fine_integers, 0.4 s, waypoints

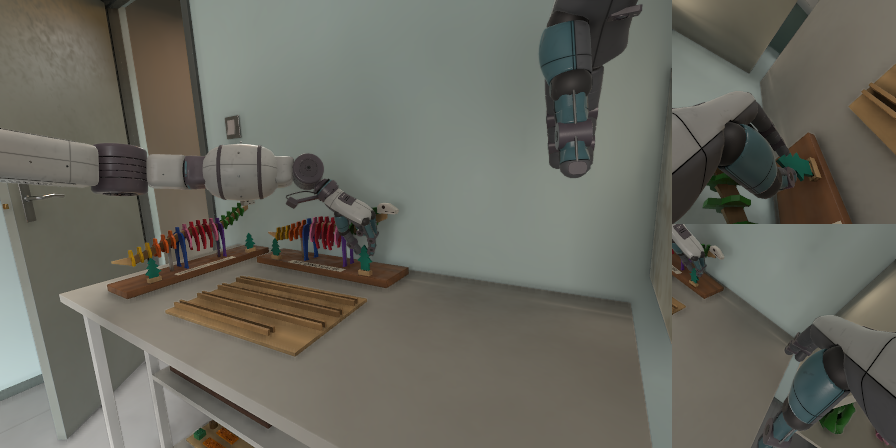R 518 -620 326, 0 0 -100, 100 0 0, 119, tips 21 -14 152, 30 130 154, 6 130 155. L 905 -190 97, 34 -6 -94, 4 100 -5, 8, tips 22 -38 153, 24 -76 155, 9 -55 80. Base. Camera 91 -601 338, 84 51 -18, 51 -86 -6
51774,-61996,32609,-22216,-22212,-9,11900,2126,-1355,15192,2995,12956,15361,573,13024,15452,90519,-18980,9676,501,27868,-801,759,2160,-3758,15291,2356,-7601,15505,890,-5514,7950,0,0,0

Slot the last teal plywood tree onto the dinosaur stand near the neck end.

51772,-61986,32643,-22225,-22206,-16,11900,2125,-1353,15192,2996,12954,15362,572,13023,15453,90521,-18981,9177,495,27859,-806,0,2244,-4718,15080,2466,-6679,15256,889,-5515,7938,0,6,-1
